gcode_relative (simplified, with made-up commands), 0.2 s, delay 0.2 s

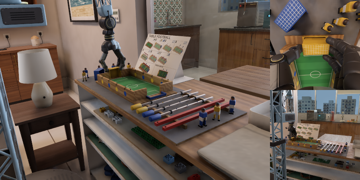R 595 220 93, 5 2 -100, 100 0 5, 76, tips 0 -48 176, 30 40 178, 0 51 178, -30 38 177. Base. Camera 53 -1098 420, 44 84 -32, 88 -48 -6

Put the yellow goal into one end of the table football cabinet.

G91 G1 X-0.4 Y0.1 Z5.6 A0.0 B0.0 C0.0 S60.6
